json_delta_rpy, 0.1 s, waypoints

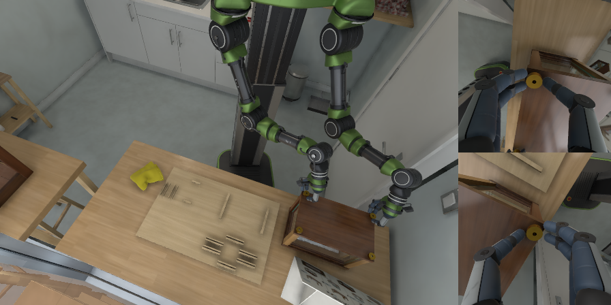R 547 146 1069, -1 -1 -100, -98 -18 1, 30, tips 0 -24 145, 12 23 147, -12 23 147. L 653 418 1070, -1 0 -100, 97 -25 -1, 24, tips 0 21 144, 12 -20 146, -12 -20 146. Base. Camera 973 -274 2038, -55 7 -83, 3 100 6

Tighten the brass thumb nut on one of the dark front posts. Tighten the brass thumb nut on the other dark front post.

{"right": {"position": {"x": 0.9, "y": -0.2, "z": 0.3}, "rotation": {"roll": 0.4, "pitch": -0.5, "yaw": 14.9}, "grip": 0.15, "thumb": {"thumb_x": 0.0, "thumb_y": 4.9, "thumb_z": 0.0}, "index": {"index_x": 0.0, "index_y": -4.9, "index_z": 0.0}, "middle": {"middle_x": 0.0, "middle_y": -4.9, "middle_z": 0.0}}, "left": {"position": {"x": 2.0, "y": -1.8, "z": 0.4}, "rotation": {"roll": 0.4, "pitch": -0.7, "yaw": 14.9}, "grip": 0.15, "thumb": {"thumb_x": 0.0, "thumb_y": -1.9, "thumb_z": 2.0}, "index": {"index_x": 0.0, "index_y": 3.0, "index_z": 1.0}, "middle": {"middle_x": 0.0, "middle_y": 3.0, "middle_z": 1.0}}, "base": {"forward": 0.1, "left": 0.0, "turn_left": 0.1}}
